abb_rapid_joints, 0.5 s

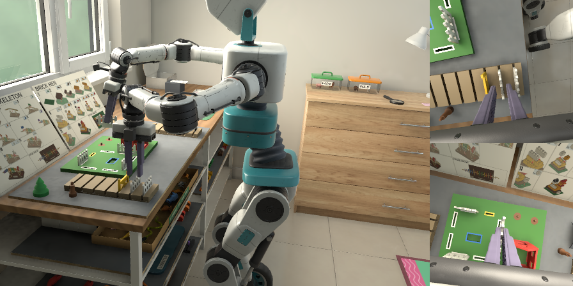R joints 93 9 -93 65 -99 81 57, 606 -31 163, 25 0 -97, 1 -100 1, 5. L joints 76 63 -84 117 81 -87 -40, 396 278 91, 0 0 -100, -100 7 0, 24. Torso joints 339. Base. Camera 8 1444 641, 10 -93 -34, -99 -13 5
T_ROB_R: MoveAbsJ [92.9,9.0,-93.0,65.5,-98.6,81.1,56.8], vmax, fine, tool0;
T_ROB_R: g_MoveTo 5.5;
T_ROB_L: MoveAbsJ [75.8,63.0,-83.7,117.2,81.3,-87.3,-40.1], vmax, fine, tool0;
T_ROB_L: g_MoveTo 24.2;
Set_torso [339.2];
Set_base [0.0,0.0,0.0];

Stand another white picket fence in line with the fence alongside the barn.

T_ROB_R: MoveAbsJ [88.3,7.2,-95.3,62.8,-101.8,76.3,58.7], vmax, fine, tool0;
T_ROB_R: g_MoveTo 0.2;
T_ROB_L: MoveAbsJ [75.8,63.0,-83.7,117.2,81.4,-87.3,-40.1], vmax, fine, tool0;
Set_base [0.0,-0.1,0.0];
